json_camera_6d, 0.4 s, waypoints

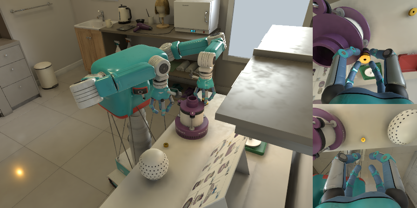R 24 29 973, 7 83 55, -99 14 -9, 31, tips 0 -23 123, 22 0 124, 0 22 123, -22 0 123. L 246 -26 1125, 7 84 54, 1 -54 84, 34, tips 0 24 123, 24 0 123, 0 -23 123, -24 0 123. Base. Camera 783, -6 -83 -55
{"right": {"position": [0.024, 0.029, 0.973], "rotation": [0.154, 0.534, -0.832, -0.986, 0.139, -0.093], "gripper": 0.031, "thumb": [0.000, -0.023, 0.123], "index": [0.022, 0.000, 0.124], "middle": [0.000, 0.022, 0.123], "ring": [-0.022, 0.000, 0.123]}, "left": {"position": [0.246, -0.026, 1.125], "rotation": [-0.998, 0.051, 0.044, 0.009, -0.539, 0.842], "gripper": 0.034, "thumb": [0.000, 0.024, 0.123], "index": [0.024, 0.000, 0.123], "middle": [0.000, -0.023, 0.123], "ring": [-0.024, 0.000, 0.123]}, "base": [0.000, 0.000, 0.000]}

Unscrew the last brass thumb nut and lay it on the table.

{"right": {"position": [0.025, 0.029, 0.973], "rotation": [0.154, 0.534, -0.832, -0.986, 0.139, -0.094], "gripper": 0.032, "thumb": [0.000, -0.023, 0.123], "index": [0.022, 0.000, 0.124], "middle": [0.000, 0.022, 0.123], "ring": [-0.022, 0.000, 0.123]}, "left": {"position": [0.246, -0.026, 1.125], "rotation": [-0.998, 0.051, 0.044, 0.009, -0.539, 0.842], "gripper": 0.022, "thumb": [0.000, 0.019, 0.123], "index": [0.020, 0.000, 0.123], "middle": [0.000, -0.017, 0.123], "ring": [-0.019, 0.000, 0.123]}, "base": [0.000, 0.000, 0.000]}
